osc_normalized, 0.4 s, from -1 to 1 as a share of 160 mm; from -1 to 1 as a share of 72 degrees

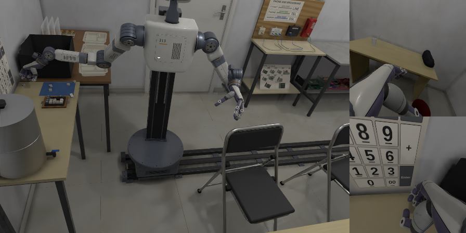R 20 -841 56, 48 -14 -86, -29 -96 0, 9, tips 18 30 106, 18 64 108, 6 44 74, -10 40 66, -21 39 60. L 494 263 275, 52 -65 -56, -81 -58 -7, 96, tips 15 12 123, 21 -106 124, 4 -106 125, -13 -107 122, -28 -104 102. Base. Camera 1414 -153 955, -77 15 -62, 8 99 13

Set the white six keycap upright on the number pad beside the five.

[-0.157, -0.208, -0.184, 0.002, 0.002, -0.277, 0.81, 0.000, 0.000, 0.000, 0.000, 0.000, 0.000, 0.000, 0.000, 0.000, 0.000, 0.000, 0.000, 0.000, 0.000, 0.000, 0.000, 0.000, 0.000, 0.000, 0.000, 0.000, -1.00, 0.000, 0.000, 0.000, 0.000, 0.000, 0.000, 0.000, 0.000, 0.000, 0.000, 0.000, 0.000, 0.000, 0.000, 0.000, 0.000, 0.000, 0.000]
